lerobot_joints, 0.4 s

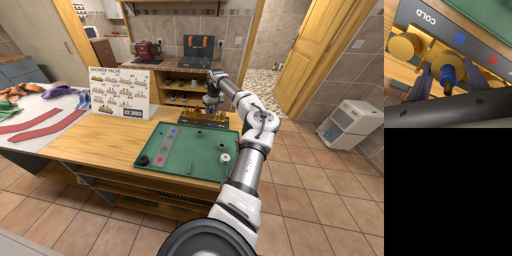R joints 23 100 -92 56 -81 93 167, 900 68 929, 1 0 -100, -73 69 -1, 52. Torso joints 582. Base. Camera 251 21 1380, 72 19 -67, 25 -97 0
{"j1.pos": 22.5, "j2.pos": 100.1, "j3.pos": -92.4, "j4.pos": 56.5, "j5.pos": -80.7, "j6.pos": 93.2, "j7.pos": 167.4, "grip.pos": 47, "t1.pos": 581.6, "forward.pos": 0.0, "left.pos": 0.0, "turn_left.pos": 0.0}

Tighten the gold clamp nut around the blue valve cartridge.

{"j1.pos": 22.5, "j2.pos": 100.2, "j3.pos": -92.5, "j4.pos": 56.8, "j5.pos": -81.0, "j6.pos": 93.1, "j7.pos": 167.6, "grip.pos": 61, "t1.pos": 581.6, "forward.pos": 0.1, "left.pos": 0.0, "turn_left.pos": 0.0}
